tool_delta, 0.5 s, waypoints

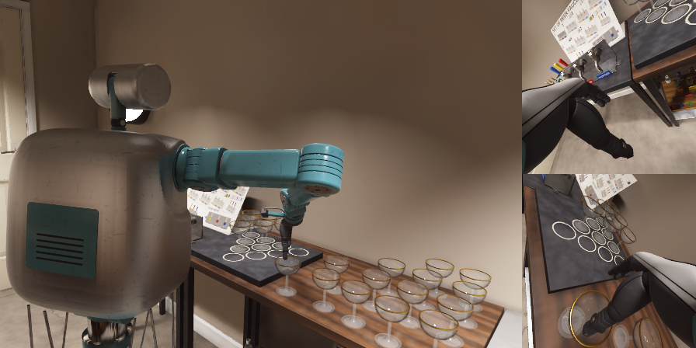R 97 422 1103, 0 100 0, 6 0 100, 96, tips 16 -9 124, 21 102 125, 4 103 125. L -418 463 1247, 0 100 0, -23 0 -97, 88, tips 15 5 124, 21 -98 125, 4 -98 125. Base. Camera 555, 1 16 99, 100 -4 0

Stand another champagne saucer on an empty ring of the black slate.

R491472504501500501500t499500500i500502499m500500500 L500500500500500500500t500500500i500500500m500500500 B500500500
